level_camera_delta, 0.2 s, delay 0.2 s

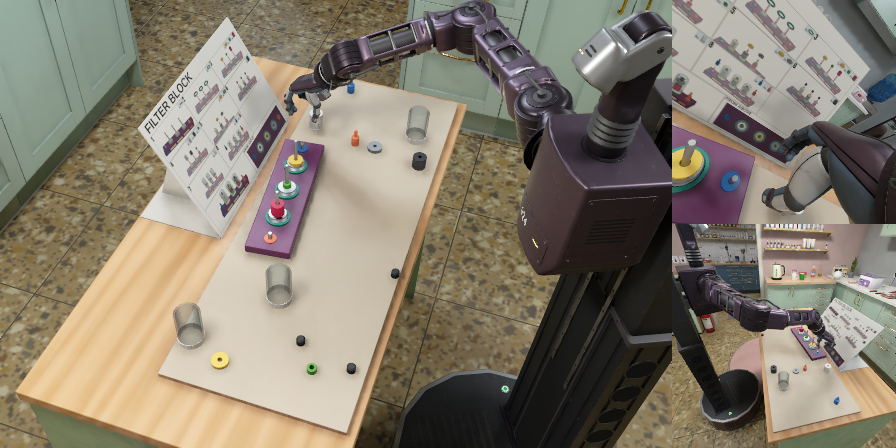R -35 1058 1306, 0 100 0, -86 0 51, 43, tips 12 11 104, 20 67 106, 5 67 106, -8 33 55, -18 33 50. Base. Camera 1168, 3 74 68, 100 -4 0

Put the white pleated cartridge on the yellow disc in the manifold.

R524525567501516500499t500500500i500500500m500500500l501499501 B500500500
